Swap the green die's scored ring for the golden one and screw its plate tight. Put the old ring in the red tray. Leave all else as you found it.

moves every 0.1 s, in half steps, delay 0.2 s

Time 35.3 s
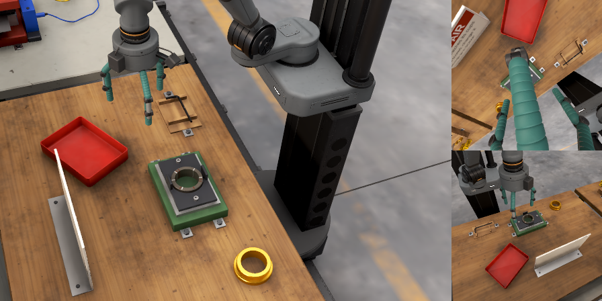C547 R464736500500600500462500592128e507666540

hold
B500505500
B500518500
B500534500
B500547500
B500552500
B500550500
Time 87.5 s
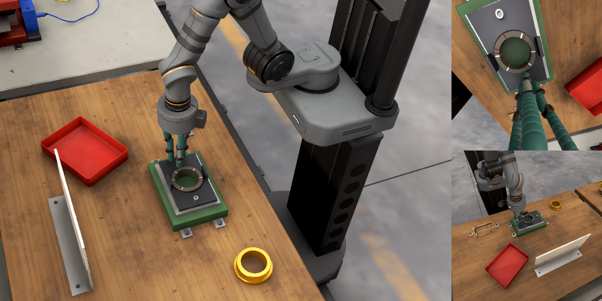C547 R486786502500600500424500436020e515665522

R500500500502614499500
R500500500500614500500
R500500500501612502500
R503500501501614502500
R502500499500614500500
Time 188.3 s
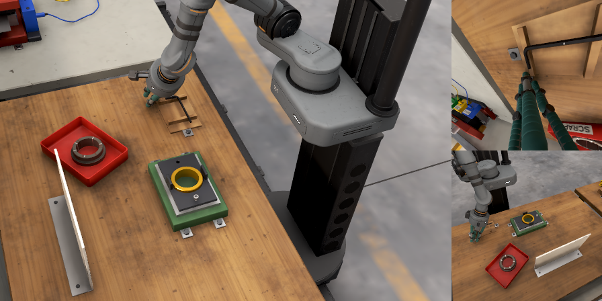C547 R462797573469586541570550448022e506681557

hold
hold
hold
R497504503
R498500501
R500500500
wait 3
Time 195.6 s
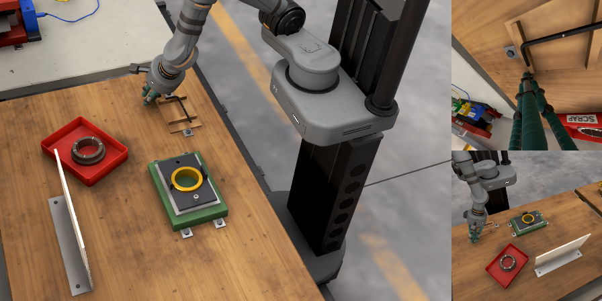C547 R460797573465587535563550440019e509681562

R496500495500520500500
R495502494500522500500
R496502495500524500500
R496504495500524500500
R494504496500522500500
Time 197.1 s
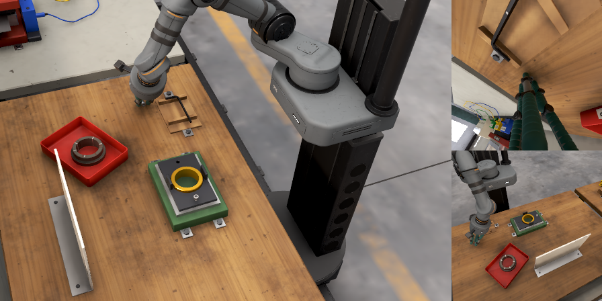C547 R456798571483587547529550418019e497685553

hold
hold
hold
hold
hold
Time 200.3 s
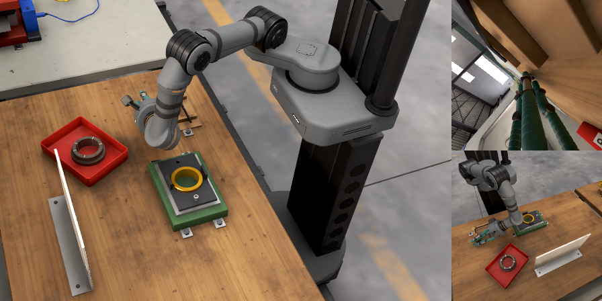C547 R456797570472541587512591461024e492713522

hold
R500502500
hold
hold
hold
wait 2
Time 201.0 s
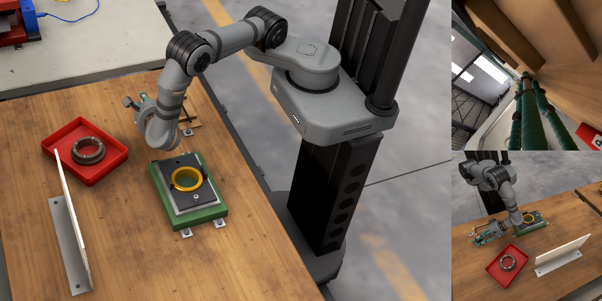C547 R456798570472541587512591461024e492713521

hold
R500502500
R500504500
R500504500
R500506500
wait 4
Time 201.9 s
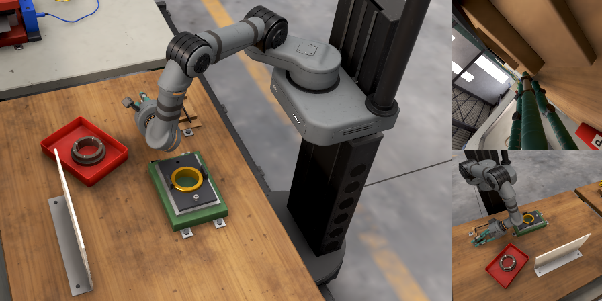C547 R456798570472540587512592462024e492714521

hold
R500502500
R500500500499500498496
R501500502499498498500
R499500503
R499500503500498500500
hold
R500502500
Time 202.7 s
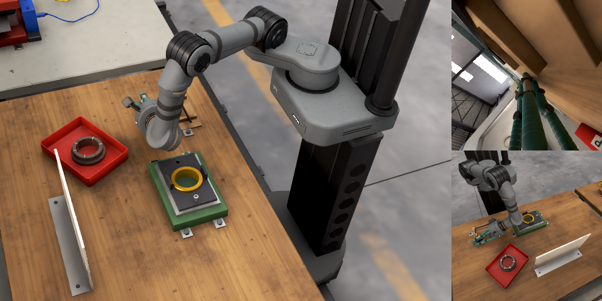C547 R456798570471540587513591462020e492713521

R500502500
R500502500500500500493
hold
hold
hold
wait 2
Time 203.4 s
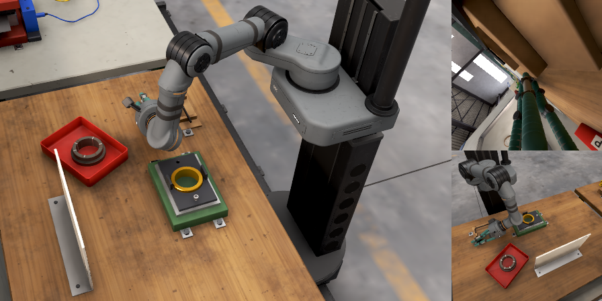C547 R456798570471540587513592462020e492714521

hold
hold
hold
R500500500500500500507
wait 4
R500498500
R500496500
R500494500
R500494500
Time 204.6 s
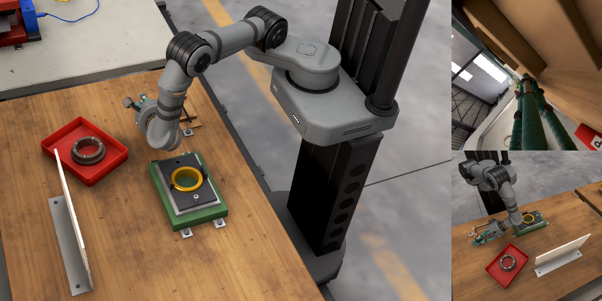C547 R456798570471540587513592462016e492714521

hold
hold
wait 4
R500496500
R500490500e505494506
R500482500e509482511
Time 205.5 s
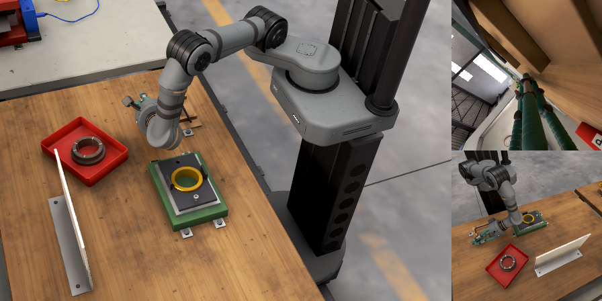C547 R456797570471540587513592462016e492713521

R500474500
R500470500
R500468500
R503468497
R505468491498500501500
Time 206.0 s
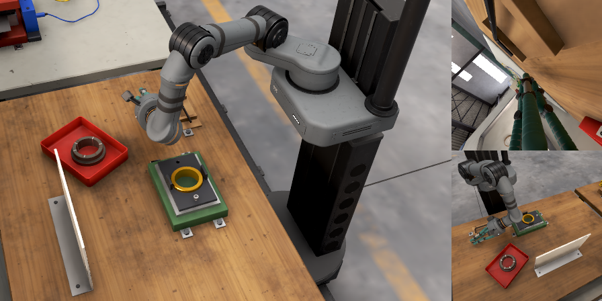C547 R456792570471541586513591461016e494708523

R512468477485502505500
R517466464470506507500
R521464455462508508500
R525466449459508507500
R525466449461510507500
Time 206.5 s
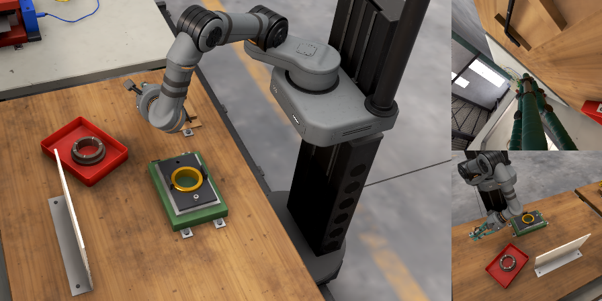C547 R458783565470549582510587451016e499696527

R524466447460510505500
R525468445460512505500
R527472444460512503500
R528484441461514502500
R527494439463514501500e530480537
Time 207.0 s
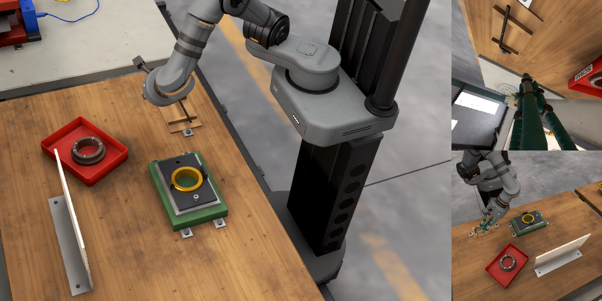C547 R466773550473576559499561420016e514674540

R528502437462514499500e526484534
R531506438460516499500
R530506436460516499500
R531506433461516496500
R532506435462516493500
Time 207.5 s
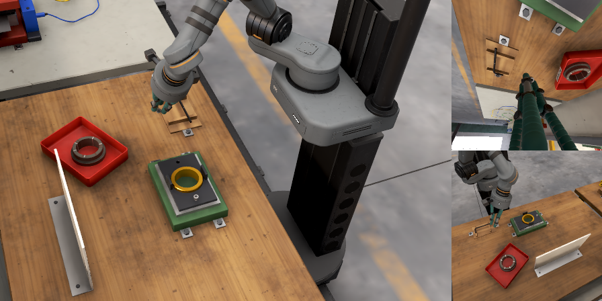C547 R473772535478591535488533406016e519670547

R532506435462516493500
R532506435462518493500
R532506435461516491500
R531508438459518488500
R527510444463516486500
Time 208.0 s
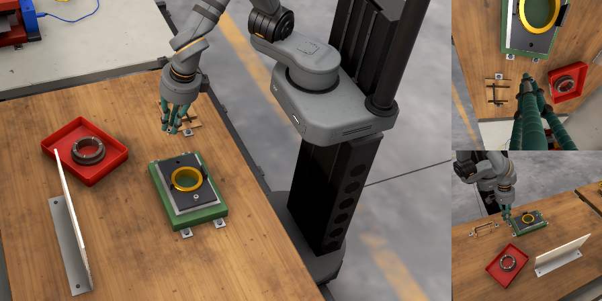C547 R483773515486599501472497404016e524667553

R518514461476510491500
R510520478
R504524489497502499500
R502524495
R500520500
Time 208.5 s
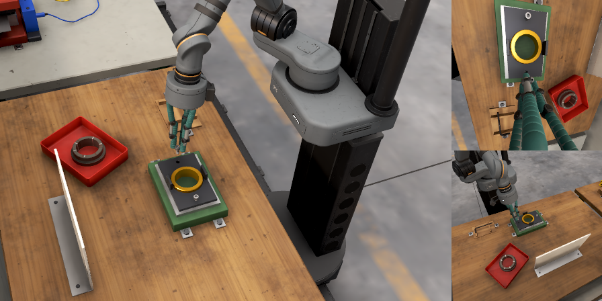C547 R488776505492598481463479410016e524668555

R501512502
hold
hold
hold
hold
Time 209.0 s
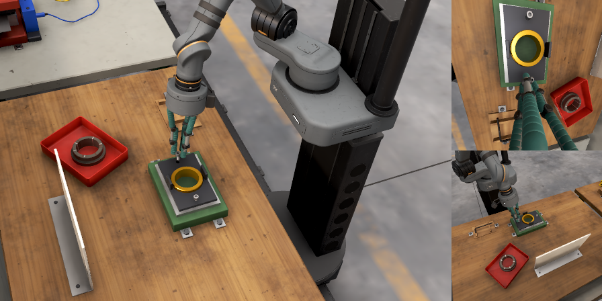C547 R488780504492598481462479410016e523670553

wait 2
R498504501
R498506501
R498508501
R500510500
R500508500
R498506501e500508500
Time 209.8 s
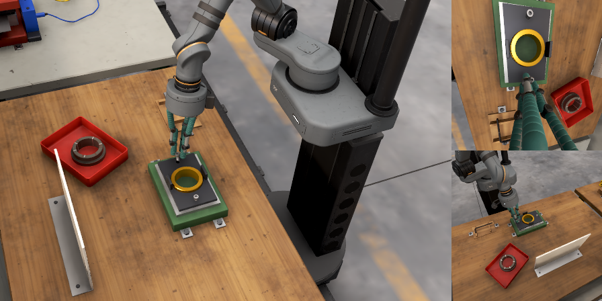C547 R488781505492598481462479410016e522670553

Re501508502
hold
hold
hold
hold
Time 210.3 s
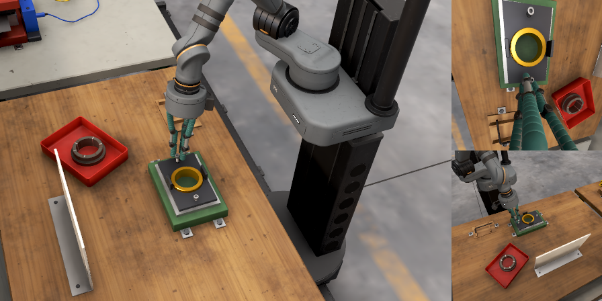C547 R488783505492598481462479410016e522672552

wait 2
R500502500
R500504500
R500506500502500499500
R500506500504500498500
R499504498505500498500
R499504498507500497500
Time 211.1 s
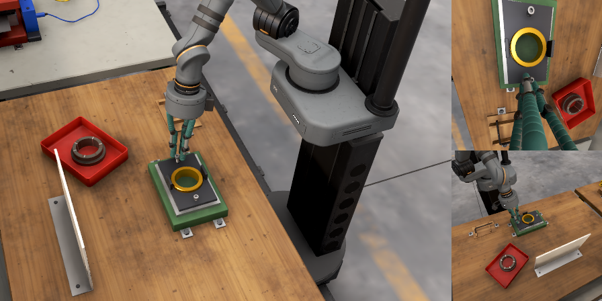C547 R488784505492598481462480410016e522672552

hold
hold
hold
R500502500504500500500
R499504498508500499500
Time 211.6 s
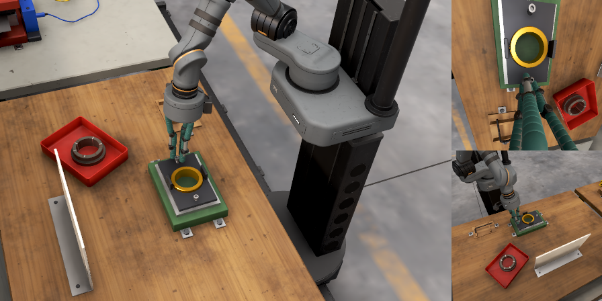C547 R488784504494599485462484409016e520673550

R499504498507500497500
R499504498505500498500
hold
hold
hold
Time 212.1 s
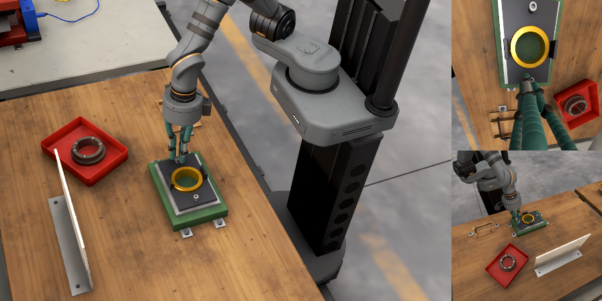C547 R488785504496599490462489408016e519674547

hold
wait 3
R501502502500500500510
R501502502500500500503
hold
R499500498
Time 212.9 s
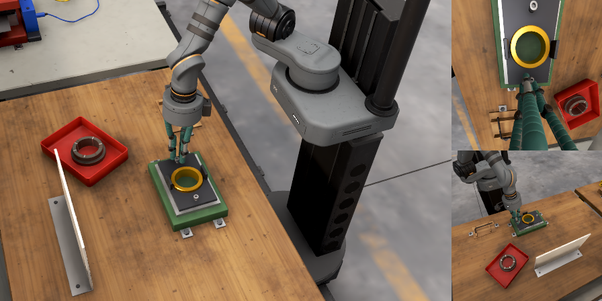C547 R488786504495599490462489408017e519674546

R497500499500500500508
R497496499
R497492499500498500500
R500488500502484499500
R500486500504466500504
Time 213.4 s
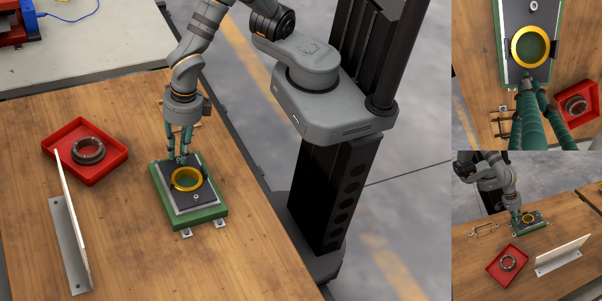C547 R488785504496599490462489408027e519674546

R498482496510438502500
R499480494513416500500
R497484488513416499500
R497490488510432498500
R496498491506460499500
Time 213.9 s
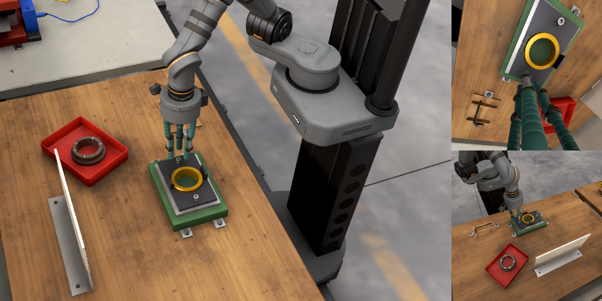C547 R488781504499600496511497401032e518672544

R498504496
R499504498500498500500
hold
hold
hold
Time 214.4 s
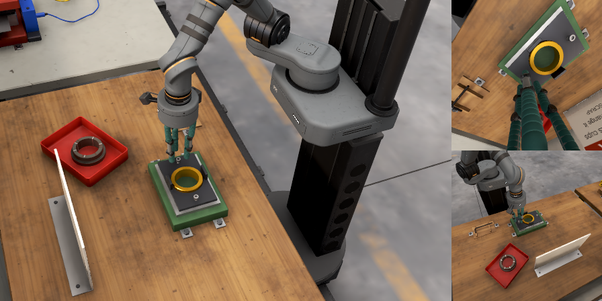C547 R487780502500600500536500407032e516673540

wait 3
R500506500500500500488
R501514502
R503520501
R501522502
R500516500
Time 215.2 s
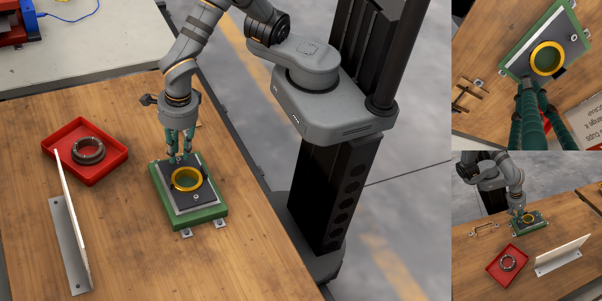C547 R487783502500600500535500406020e515674540

R500510500
hold
hold
R500500500
R500500500500500500487
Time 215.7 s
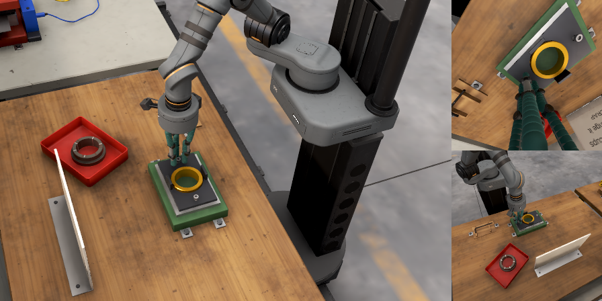C547 R487785502500600500535500406019e515675539

hold
hold
hold
hold
hold
hold
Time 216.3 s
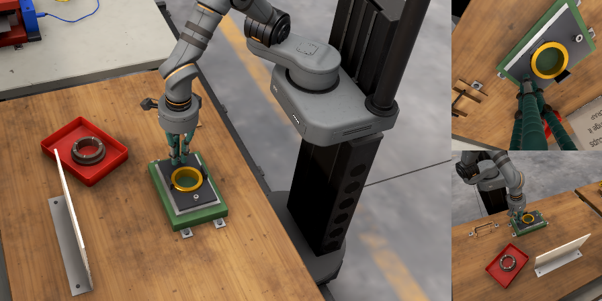C547 R487785502500600500535500406013e515675539

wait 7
R498500501500524500500
R498500501500568500500e499508503
R498500501500600500500
R498500501501610502500
R498500501500612500500
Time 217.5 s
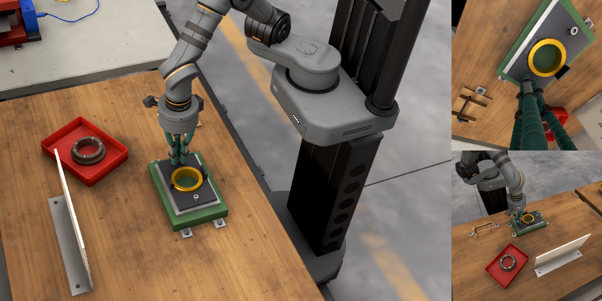C547 R487785502500600500514500401012e515676539

R498500501500612500500
R498500501500612500500e502506505
R498500501501612502500
R498500501501612502500
R498500501500612500500
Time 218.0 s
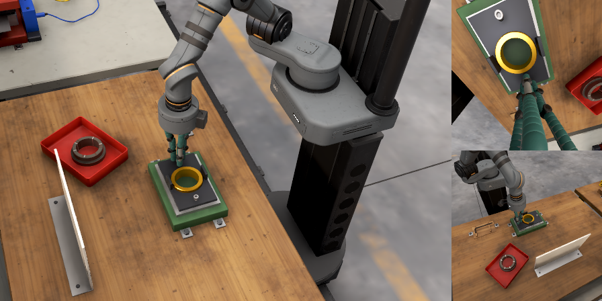C547 R487786502500600500422500437012e515676540

R498500501500612500500
R498500501500612500500
R498500501500612500500
R498500501501612502500
R498500501501612502500
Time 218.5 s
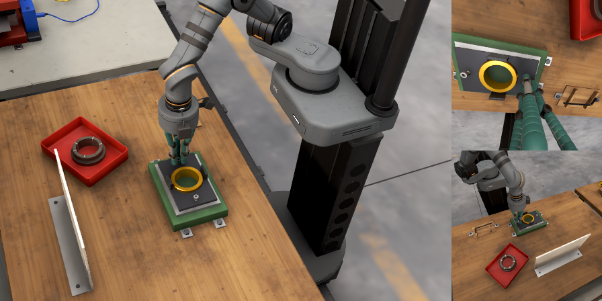C547 R487786502500600500410500544012e515677540

R498500501501610502500
R498500501498610501500
R499500503498612501500
R499500503501612502500
R498500501503612501500
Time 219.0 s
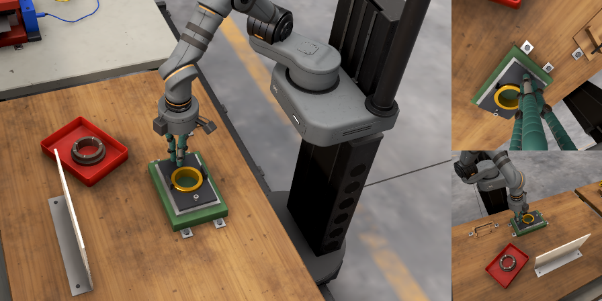C547 R487786502500600500481500598012e515678540

R498500501500612500500
R499500503500612500500
R499500503501610502500
R499500503501612502500
R498500501501612502500
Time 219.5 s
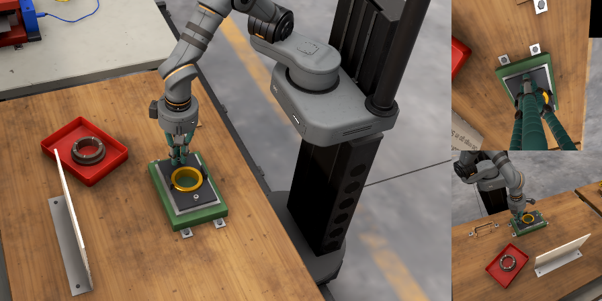C547 R487786502500600500575500567012e516678540

R498500501500610500500e515534513
R498500501500610500500
R499500503499612503500
R498500501501562502510
R498500501502474499507
